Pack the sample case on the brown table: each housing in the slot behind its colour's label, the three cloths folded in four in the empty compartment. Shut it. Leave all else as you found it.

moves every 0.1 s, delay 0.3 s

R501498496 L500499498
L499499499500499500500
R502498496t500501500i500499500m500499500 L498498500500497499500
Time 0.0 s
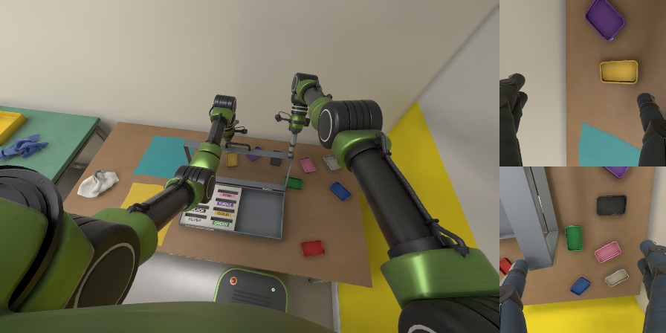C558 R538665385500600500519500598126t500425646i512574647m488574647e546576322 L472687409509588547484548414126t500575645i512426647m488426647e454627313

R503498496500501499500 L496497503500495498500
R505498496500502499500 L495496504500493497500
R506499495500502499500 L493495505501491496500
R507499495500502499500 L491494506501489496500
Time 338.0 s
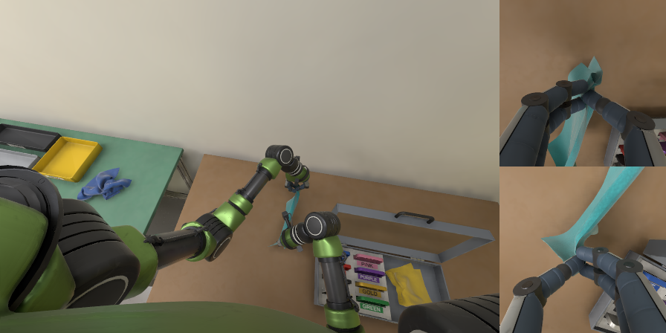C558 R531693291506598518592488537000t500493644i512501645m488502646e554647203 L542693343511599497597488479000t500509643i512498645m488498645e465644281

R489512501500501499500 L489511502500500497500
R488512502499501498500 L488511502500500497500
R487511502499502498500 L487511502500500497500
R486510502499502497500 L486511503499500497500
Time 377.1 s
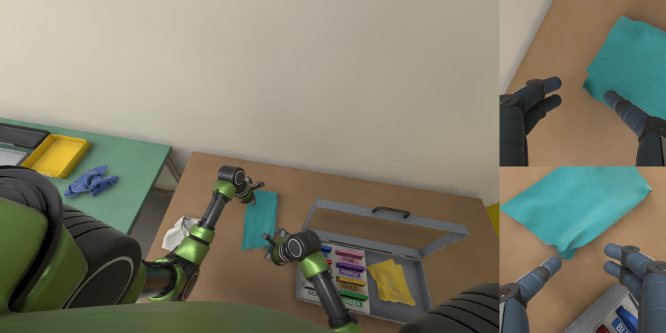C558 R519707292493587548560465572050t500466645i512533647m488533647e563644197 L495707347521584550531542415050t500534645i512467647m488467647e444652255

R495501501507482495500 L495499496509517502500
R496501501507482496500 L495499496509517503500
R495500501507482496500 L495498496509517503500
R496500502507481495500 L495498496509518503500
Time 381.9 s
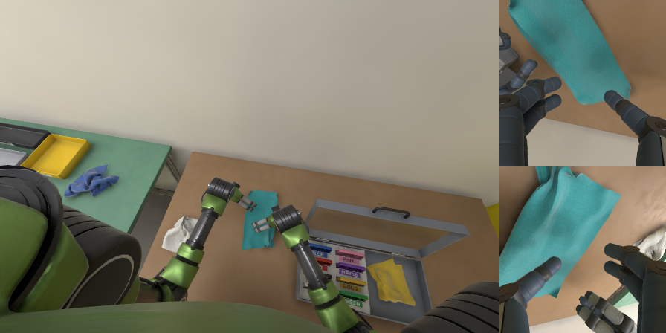C558 R507707310449586506426460446050t500466645i512533647m488533647e557651217 L492706332557582496446540574050t500534645i512467647m488467647e438651241

R505500506505481494500 L504501493507517507500
R506502506505482494500 L504503493506517506500
R507504506505482494500 L505505493506517506500
R508506506505482494500 L506507493506517506500
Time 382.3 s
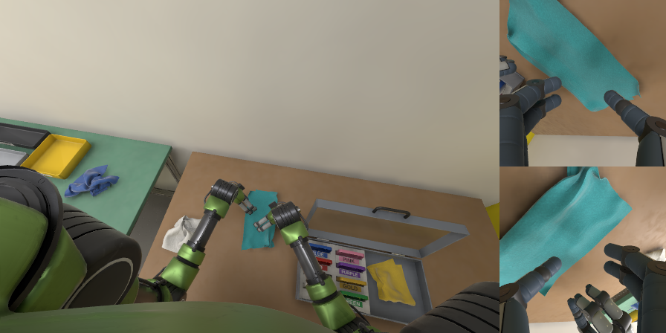C558 R508707312455589500438469428050t500466645i512533647m488533647e556651219 L493706330548587492461530587050t500534645i512467647m488467647e437651241

R509507506505482494500 L507508493507517506500
R510509507506483494500 L507510493507516506500
R511510507506483494500 L507511493507516506500
R511510508507483494500 L507512493507516506500
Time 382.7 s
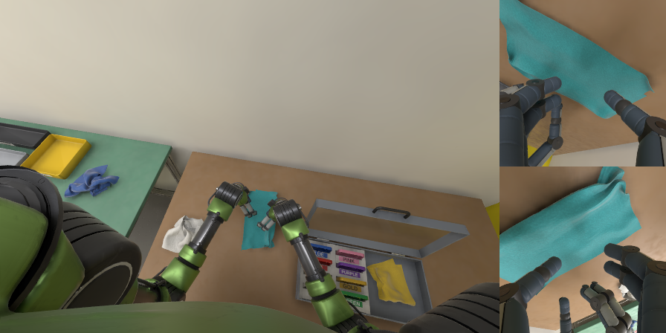C558 R511709315463593496457478413050t500466645i512533647m488533647e554651221 L495709328538592489480519596050t500534645i512467647m488467647e436651241

R511511508507483494500 L507512493507516506500
R511511509507484494500 L507513494506516506500
R510513508506487494500 L507515495506514506500
R509515508505490495500 L508516496505511504500
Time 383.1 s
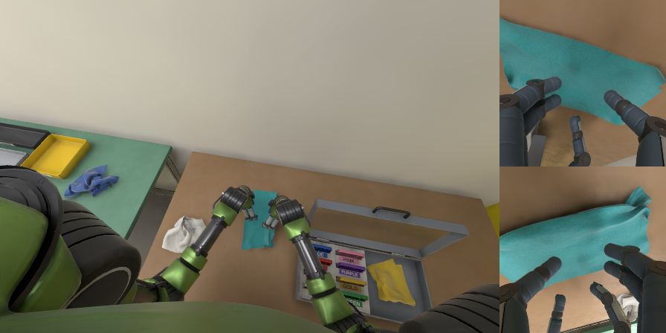C558 R515713318471596496475488404050t500466645i512533647m488533647e554651222 L497713326529595491499510599050t500534645i512467647m488467647e435651241

R506518506503494497500 L506518496
R503518504502497499500 L505517497501503501500
R501513501 L503512498
hold
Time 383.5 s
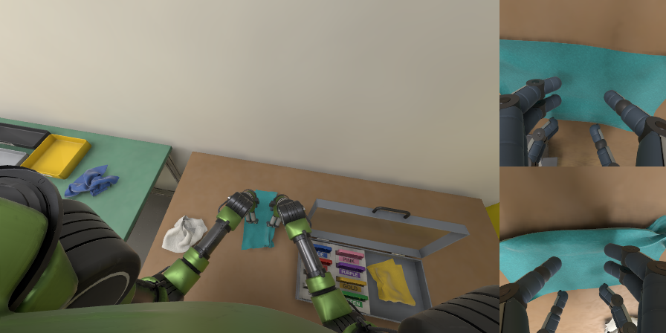C558 R519718321477597498487495401050t500466645i512533647m488533647e553651222 L500718324522597492512505599050t500534645i512467647m488467647e435651242

hold
hold
hold
hold
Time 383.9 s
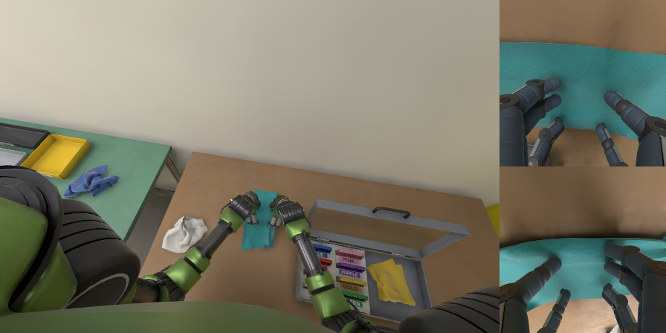C558 R519722322477597499489496401050t500466645i512533647m488533647e553652223 L501722324522597492514505599050t500534645i512467647m488467647e435651243

R500501499 L500501499
R500505499 L500504499
R499507499 L500507499
R499508498 L500508500
R499507499 L500506500
R499506499 L500505499
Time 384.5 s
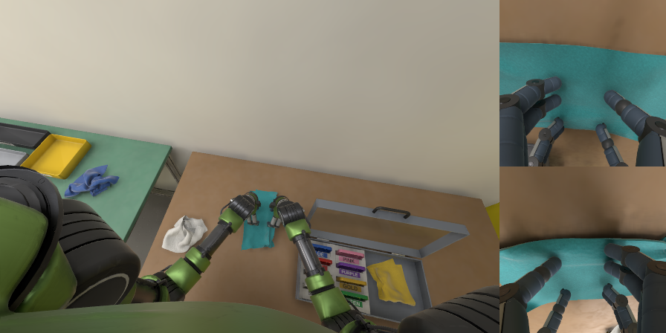C558 R519723322477597499489496401050t500466645i512533647m488533647e553652224 L501723324522597492513505599050t500534645i512467647m488467647e436651243

R499506498
R499505498 L499504499i500501500
R499504499t500504501i500496501m500495500 Lt500495500i500505500m500505500
L499503499
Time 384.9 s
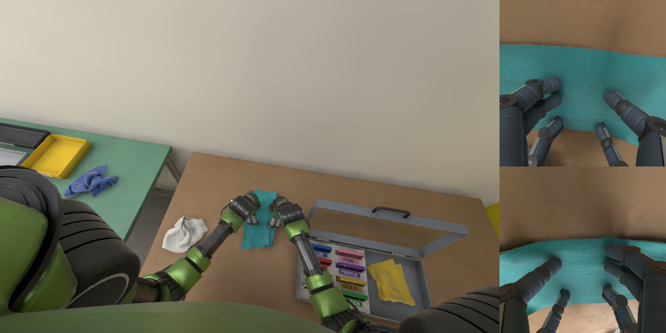C558 R519725323477597499489496401050t500466645i512534646m488533647e553652225 L501725325522597493514504599050t500534645i512467647m488467647e436651244

R500503499m500495500 Lm500505500
R500504498t500505500i500495500m500495500 Lt500495500i500505500m500505500
Rt500506500i500495500m500495500 Lt500495500m500505500
R500503498i500495500m500495500 Li500505500m500505500
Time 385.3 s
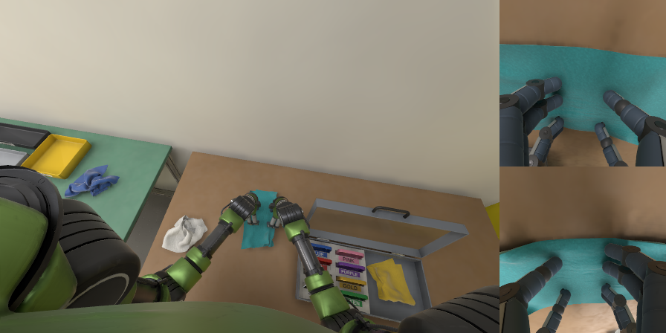C558 R519725323477597499489497401046t500468646i512533647m488529647e553652225 L501725325522597493513504599045t500532645i512469646m488471647e436651244

Rt500506500i500495500m500495500 Lt500495500m500505500
Rt500506500i500495500m500495500 Lt500495500i500504500m500505500
R500504498t500506500i500495500m500495500 Li500504500m500505500
Rt500506500i500495500m500495500 Lt500495500m500505500
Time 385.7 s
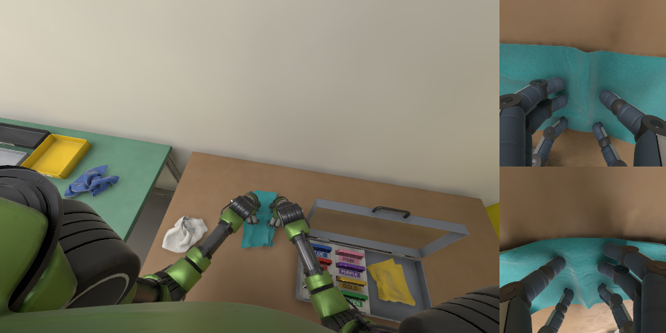C558 R519724322477597499489496401039t500472646i512532647m488524647e553652225 L501725325522597493514504599037t500528645i512472646m488476647e436651244

Rt500506500i500495500m500495500 Li500504501m500505500
R500503499t500506500i500495500m500495500 L500504499t500496500m500505500
Rt500506500i500495500m500495500 Lt500496500i500504501m500505500
Rt500506500i500499500m500495500 L500503499t500496500i500504500m500505500
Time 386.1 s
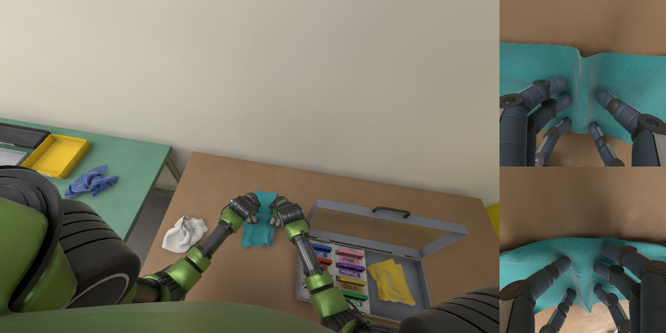C558 R519725322477597499489496401029t500478646i512530647m488518647e553652224 L501725325522597493513504599028t500523645i512475646m488481647e436651244

R500504500t500506500m500495500 Lt500496500i500504500m500505500
Rt500506500m500495500 L499503500t500496501i500504501m500505500
Rt500506500i500499500m500494500 Lt500496500m500505500
R500503499t500506500i500499500m500494500 Lt500495500i500503501m500505500
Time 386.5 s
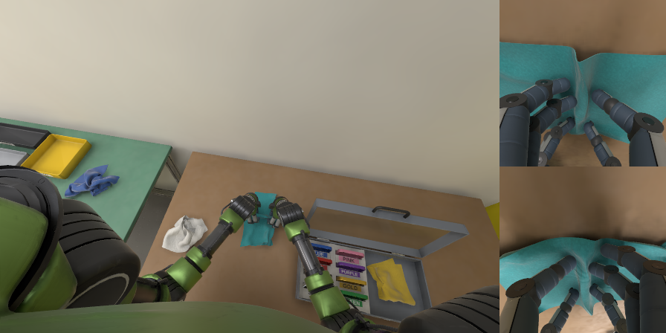C558 R519725322477597498489496401019t500485646i512529647m488513647e553652225 L501725325522597492513505599019t500519645i512478646m488487647e436651244

Rt500506499i500500501m500494499 Lt500494500i500504501m500506500
Rt500506499m500494499 Lt500495500m500506500
Rt500506499m500493499 Lt500495500i500504501m500506500
R500504499t500504499m500498499 Lt500494499i500504500m500505499
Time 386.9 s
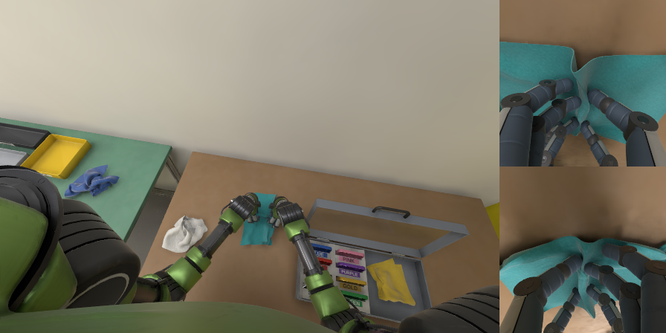C558 R519725322477597499489496401010t500491646i512530646m488508647e553652225 L501725325522597492513505599010t500514646i512481646m488492647e436651244

Rt500512494i500491498m500489495 Lt500493499i500505500
R500504499t500522487i500481495m500480490 Lt500498499
Rt500528481i500475493m500474486 Lt500493497i500503499m500508497
R501502500 Lt500482491i500512496m500517492
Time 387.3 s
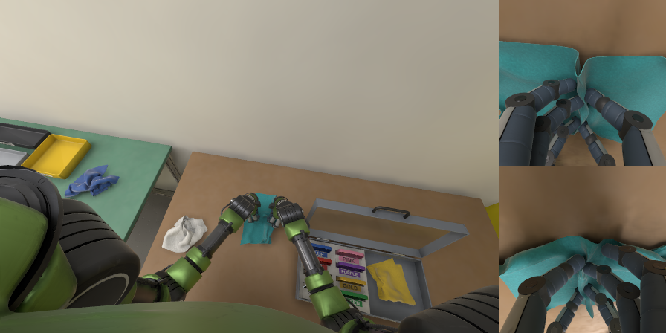C558 R519725322477597499489496401007t500494646i512530647m488507648e553652225 L501724325522597492513505599003t500510646i512484646m488495648e436651244

R501502499t500525483m500473485 Lt500472484i500519492m500525487
R501503499 L499503499t500471482i500520491m500527485
R500503499 Lm500527484
L499503498
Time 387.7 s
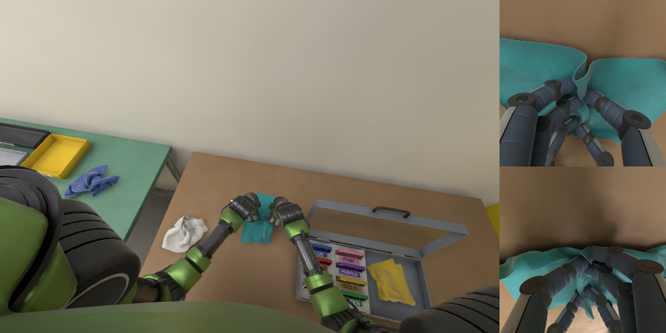C558 R519725322477597499489496401000t500498644i512514643m488507648e553652224 L501725325522597493514505599000t500507645i512490645m488496648e436651244

hold
R500504499 L499504499
hold
hold
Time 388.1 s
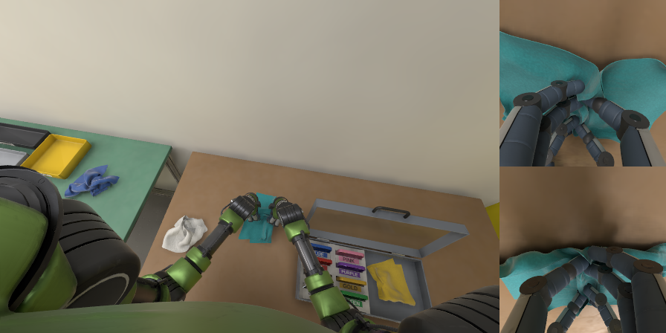C558 R519725322477597499489496401000t500498644i512514643m488507648e553652225 L501725325522597493514504599000t500506645i512494644m488495648e436651244

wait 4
R501500499 L498501498
R500497499 L498498498
R500493499 L497494499
R500490498 L497491499
R500488498t500522486i500494498m500474487 L498487499
R500486498t500517491i500499500m500479490 L498485498
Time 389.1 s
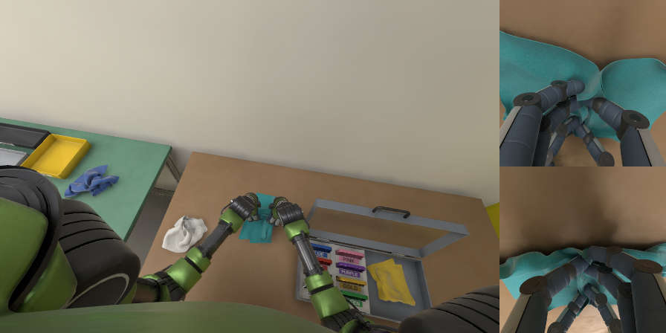C558 R518725322477597499489496401000t500498644i512513643m488507648e553652224 L501724324522597493514504599000t500506645i512494644m488495648e436651243

R499484498t500511495i500503501m500483493 L498484498
R499482498i500503501m500484493 L498483499
R499481498m500483493 L498481499
R499480499 L498479499
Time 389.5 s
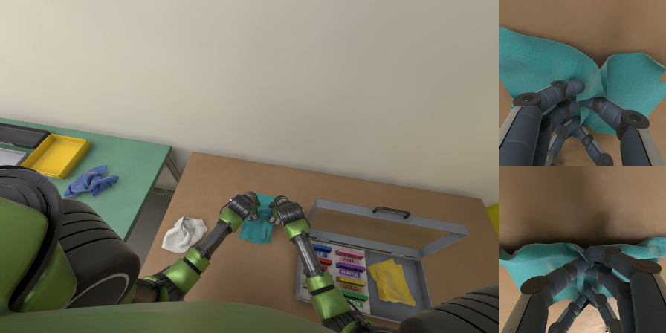C558 R518720322477597499489496401000t500500643i512513643m488507648e553651223 L500720324522597493514505599000t500506645i512494644m488495648e435651242

R499478499 L498478498
R499477498 L498477498
R499475497500501500500 L498476498
R499474497 L498475498500501500500
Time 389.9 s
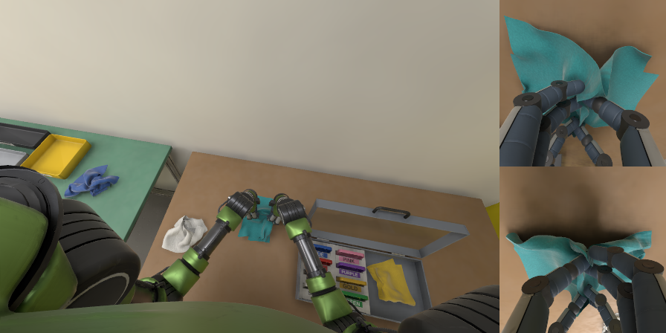C558 R518714321477597499489496401000t500500644i512515644m488507648e553651222 L500714324522597493513505599000t500506645i512494644m488495648e434651241

R499474498500501500500t500513494i500499500m500482492 L498474498
R499473498500501500500t500515492i500496499m500479491 L498473498500502500500
R499473498t500518489i500494498m500477489 L498473498
R499472497500501500500t500521487i500492497m500474487 L498472498
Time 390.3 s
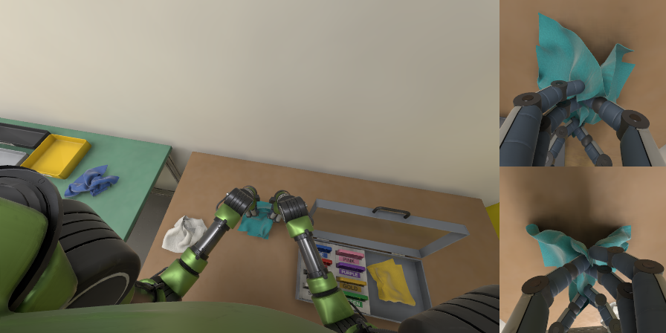C558 R518706321477597499488496401000t500500644i512516644m488507648e554651221 L499706323522597493514505599000t500506645i512494644m488495648e434651240

R499472497t500523484i500490496m500472485 L498472498500501500500
R499472497500502500500t500525482i500489495m500470483 L498472498
R499473497 L498473498500501500500
R499473497 L498473498500501500500
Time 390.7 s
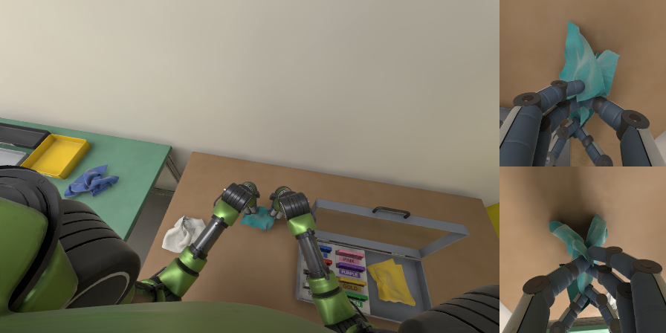C558 R517696320477597499487496401000t500500644i512514644m488508649e554651222 L498696323522597492515504599000t500506645i512494644m488495648e434651240

R499474497499501500500i500489496 L498474498500502500500
R499475497t500524483 L498475498
R499476497t500522485i500491497m500471485 L499476499
R499477497500501500500t500523484i500490496m500471484 L499477499
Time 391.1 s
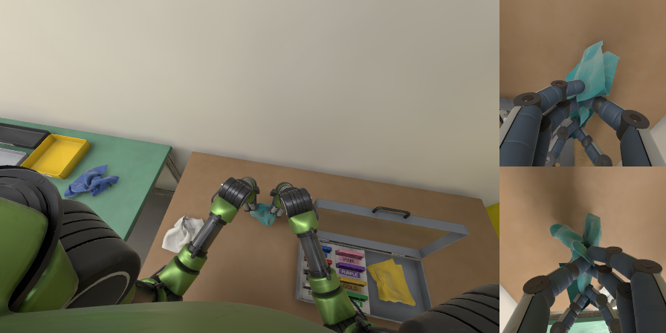C558 R517687320477597500485497401000t500501644i512513643m488508649e553651223 L498687323522597492517504598000t500506645i512494644m488495648e434651241

R499479497t500524484i500489496m500470484 L499479499500501501500
R499481497m500470483 L499481498
R499483498 L499483498
R499486498500501500500 L499485498
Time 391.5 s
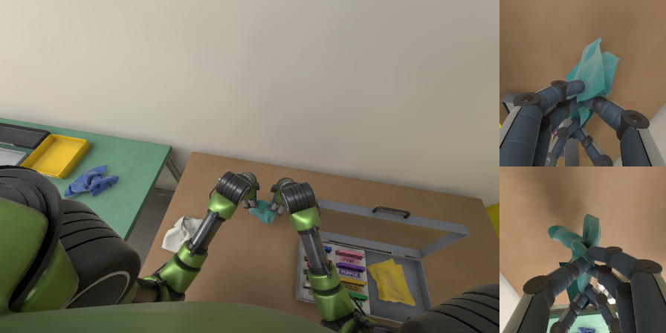C558 R516677319477597499484496401000t500502643i512514643m488508649e553652225 L498677322522597492518504598000t500506645i512494644m488495648e436651243

R500491498m500469483 L499490499
hold
hold
R500499499t500522485i500490496m500471484
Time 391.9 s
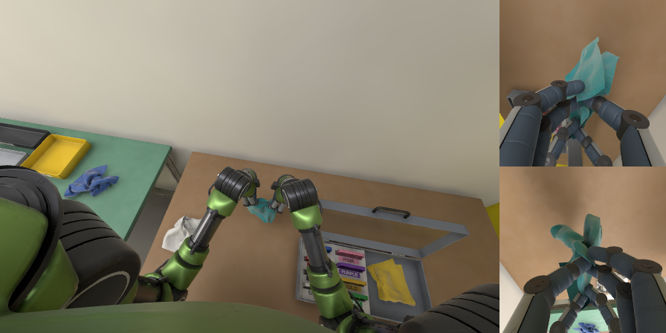C558 R516672319477597500483496401000t500502643i512514643m488508649e552652227 L497672322521597491519505598000t500506645i512494644m488495648e437651244

Ri500489496m500470483
Rt500524483i500488495m500469482
hold
hold
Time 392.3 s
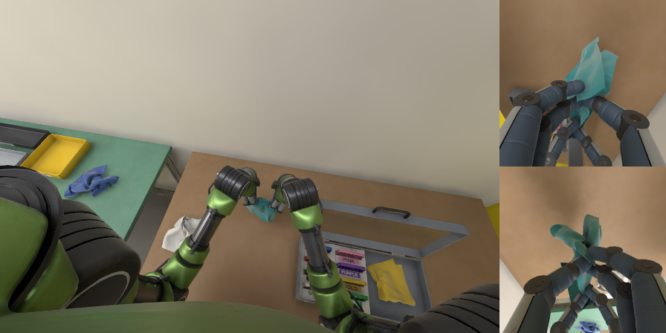C558 R516671319477597500483496402000t500502644i512514643m488508650e552652227 L497671322521597491519505598000t500506645i512494644m488495648e437651245

Rm500469483
hold
Rt500521486i500490497m500471485
Rt500522485i500489496m500470483
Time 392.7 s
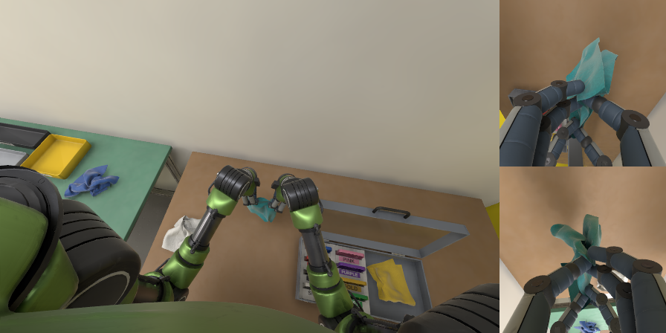C558 R516671319477597500483496402000t500502643i512514643m488508650e552652227 L497671322521597491519505598000t500506645i512494644m488495648e438651245

Rt500520487i500491497m500472485
Rt500522485i500489496m500471484
Rt500523484i500488496m500469483
Rt500518489i500493498m500474486
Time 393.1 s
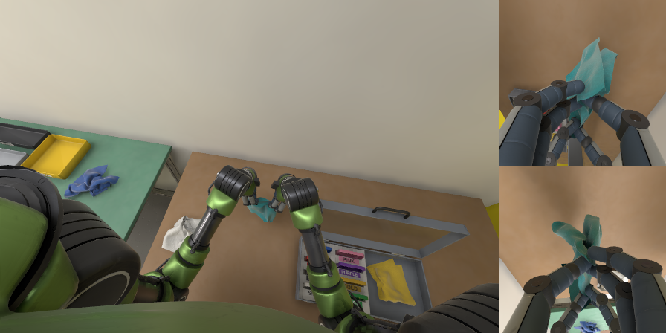C558 R516671319477597500483496402000t500502643i512514643m488508650e552652227 L497671322521597491519505598000t500506645i512494644m488495648e437651245

hold
Rt500519488i500492497m500473485
Rt500521486i500490496m500471484
Rt500523483i500487495m500469482
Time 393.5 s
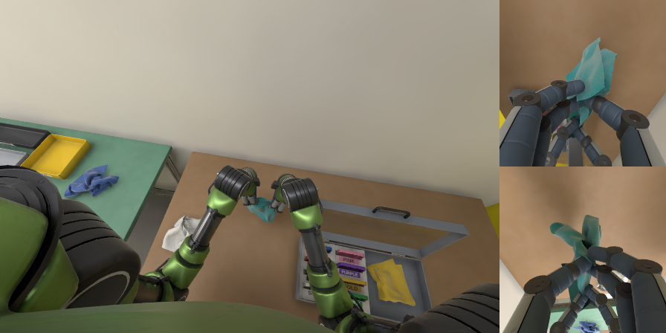C558 R516671319477597500483496402000t500502643i512514644m488508650e552652227 L497671322521597491519505598000t500506645i512494644m488495648e438651245

hold
Rt500521485i500489496m500471483
Rt500522485m500470483
Rt500523484i500487495m500469482
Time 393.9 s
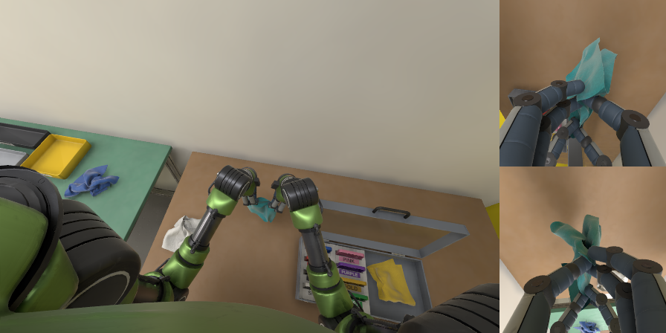C558 R516671319477597500483496402000t500502643i512514643m488508650e552652227 L497671322521597491519505598000t500506645i512494644m488495648e437651245

Rt500521486i500489496m500471484
Rt500522485m500470483
Rt500523484i500487495m500469482
hold
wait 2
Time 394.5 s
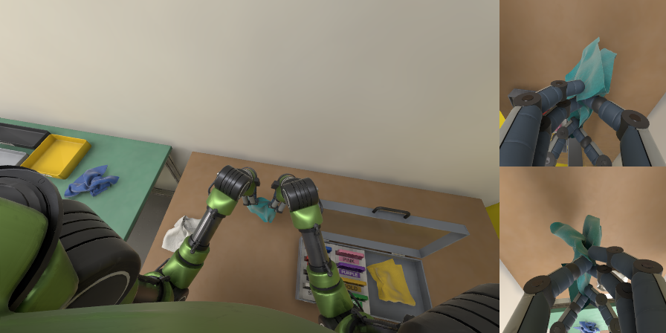C558 R516671319477597500483496402000t500503643i512515643m488508650e552652227 L497671322521597491519505598000t500505645i512494644m488495648e437651245

hold
Rt500518488i500491497m500473485
Rt500513493i500495499m500477489
Rt500510495i500498500m500480490
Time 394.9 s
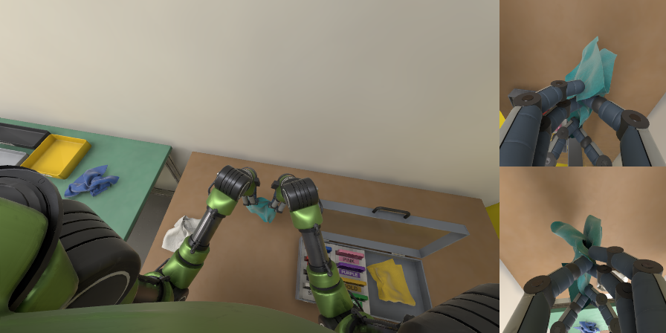C558 R516671319477597500483496402000t500503643i512515644m488508650e552652227 L497671322521597491519505598000t500505645i512494644m488495648e437651245

Rt500513493i500495499m500477489
Rt500512493i500496499m500478489
Rt500509495i500498499m500480490
Rm500481491
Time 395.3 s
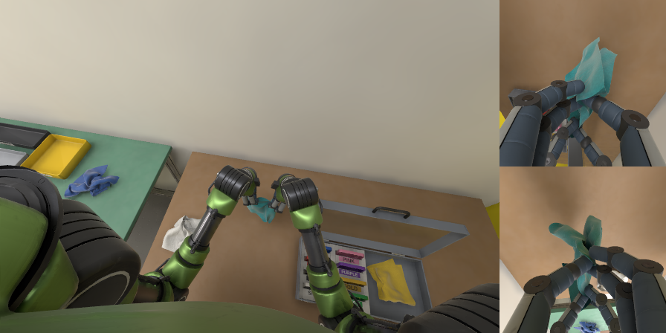C558 R516671319477597500483496402000t500503643i512516644m488508650e552652227 L497671322521597491519505598000t500505644i512494644m488495648e437651245

Rt500510495i500496499m500479490
Rt500509496i500497500m500481491
hold
hold
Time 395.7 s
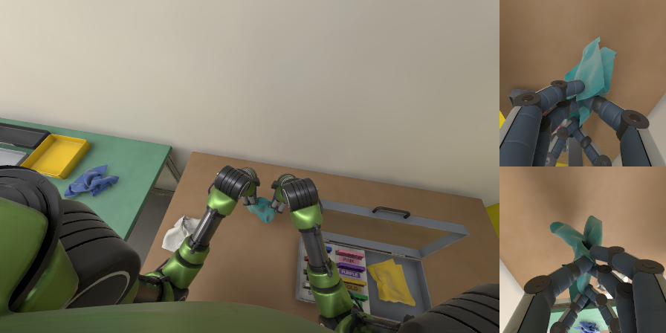C558 R516671319477597500483496402000t500503643i512516644m488508650e552652227 L497671322521597491519505598000t500505644i512494644m488495648e438651245

Rt500509495
hold
hold
hold
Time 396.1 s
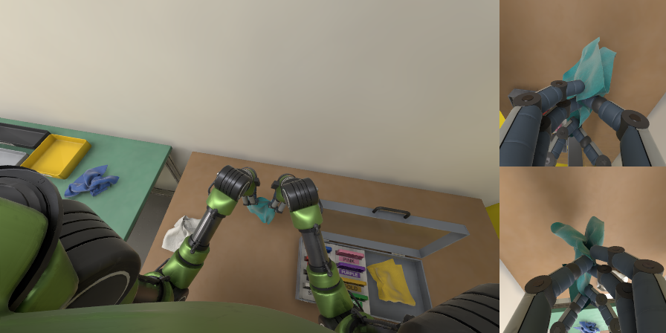C558 R516671319477597500483496402000t500503643i512517645m488509650e552652227 L497671322521597491519505598000t500505644i512494644m488495648e438651245

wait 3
R500499499
R499497499 L500497499
R499496499 L501495499
R499495499 L501495499
R499495499 L501495499
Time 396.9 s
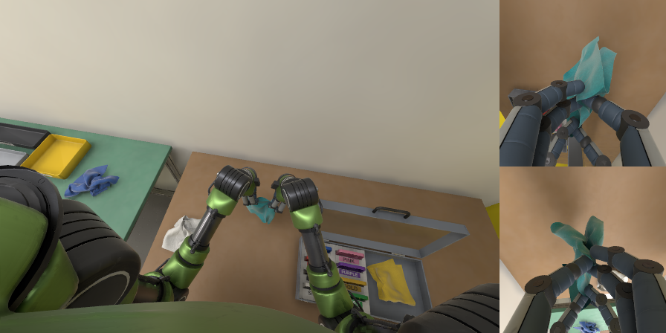C558 R516671319477597500483496402000t500503643i512517645m488509650e552652227 L497671322521597491519505598000t500505644i512494644m488495648e438651245

R499496499
hold
hold
hold
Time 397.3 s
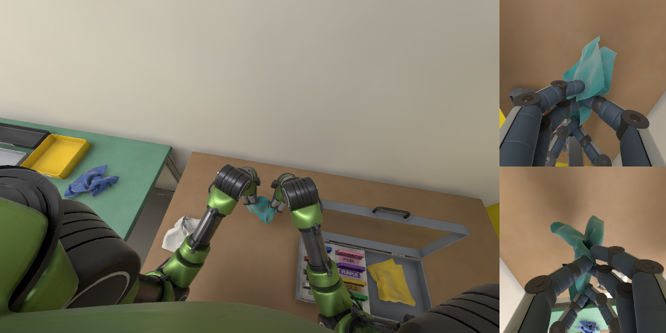C558 R516670319477597500483496402000t500503643i512517645m488509650e552652228 L498670322521597491519505598000t500505644i512494644m488495648e438652246

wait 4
B496499500
B485498500
B469496500
B456494500
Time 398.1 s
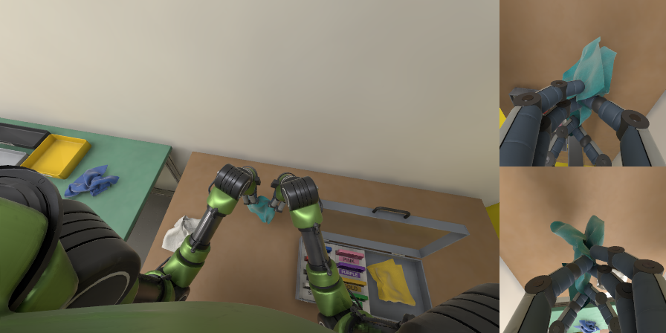C558 R516669319477597500483496402000t500503643i512517645m488509650e552652228 L498669322521597491519505598000t500505644i512494644m488495648e438652246

R500496491 B449492500
B448492500
B454493500
B466495500
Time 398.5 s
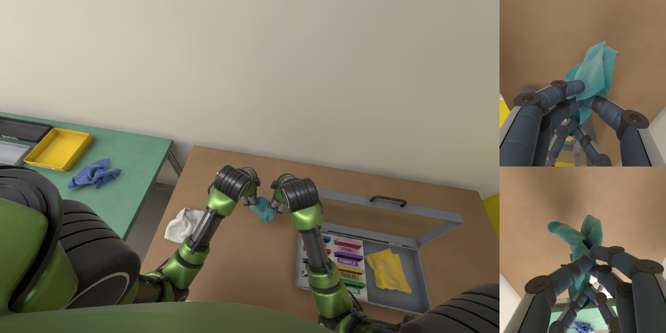C558 R516669317477597500483496402000t500503643i512517645m488509650e552652226 L498669320521597491519505598000t500505644i512494644m488495648e438651244

B482498500
B496498500
B501494500
B501486500
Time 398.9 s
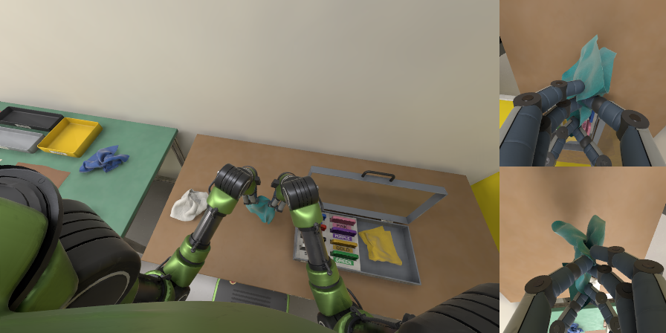C557 R516668320477597501483497402000t500503643i512517645m488509650e552652233 L498669324521597492519504598000t500505644i512494644m488495648e438652251

B498478500
B496471500
B495464500
B495458500
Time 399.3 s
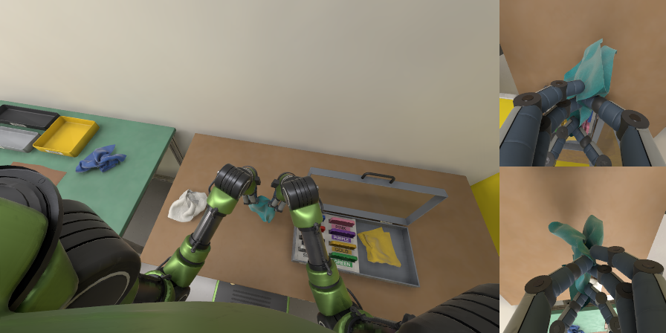C558 R517669318477597499483495402000t500503643i512517645m488509650e552652226 L499670321521597491519505598000t500505644i512494644m488495648e439651244

B496452500
B496448500
B495444500
B494440500
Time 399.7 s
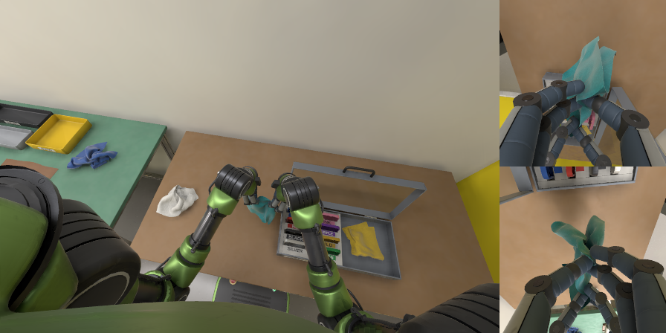C558 R516669319477597500483496402000t500503643i512517645m488509650e552652229 L498669322521597492519504598000t500505644i512494644m488495648e439652247

B494436500
B494434499
B494433499
B494433500
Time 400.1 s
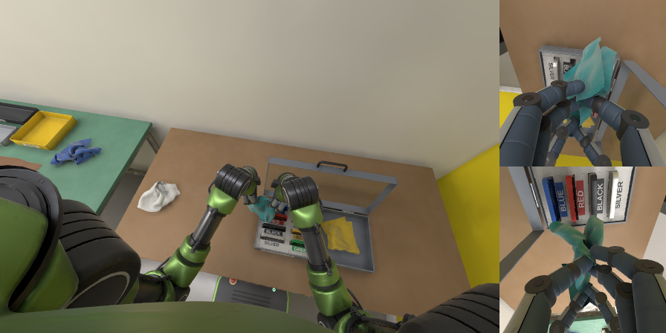C558 R516669318477597500483496402000t500503643i512517645m488509650e549652228 L498669322521597491519505598000t500505644i512494644m488495648e435652246

B494434500
B494435500
B494436500
L499499498 B494439500
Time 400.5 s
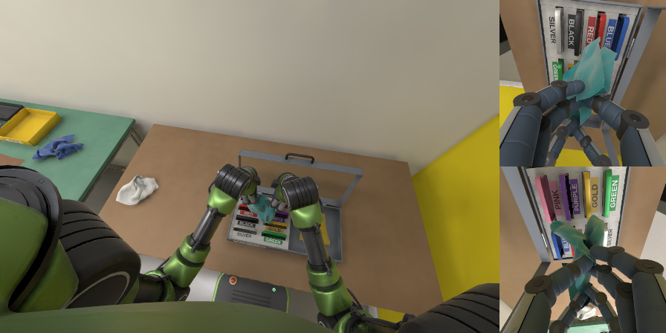C558 R516669319477597500483496402000t500503643i512517645m488509650e551652228 L498669322521597491519505598000t500505644i512494644m488495648e438652246

B495443500
R499500499 B495447500
B495452500
R498500500500500499500 B496458500
